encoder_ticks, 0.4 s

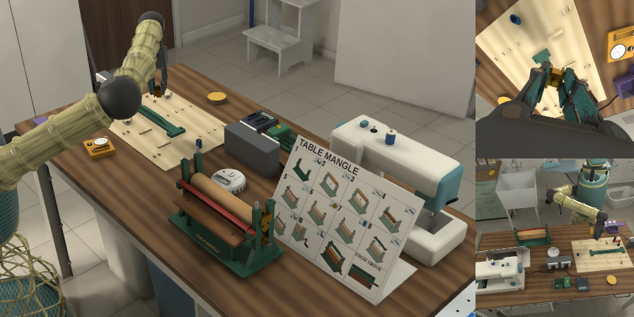R joints 118 11 80 85 -63 -89 5, 718 162 204, 1 0 -100, -91 41 0, 27. Torso joints 446. Base. Camera 371 -1718 1204, 26 78 -57, 94 -33 -1
3387,2170,2962,3011,1333,1039,2109,27,446,0,0,2048

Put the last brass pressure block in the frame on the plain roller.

3426,2296,2945,3089,1351,1020,2177,0,445,0,0,2048
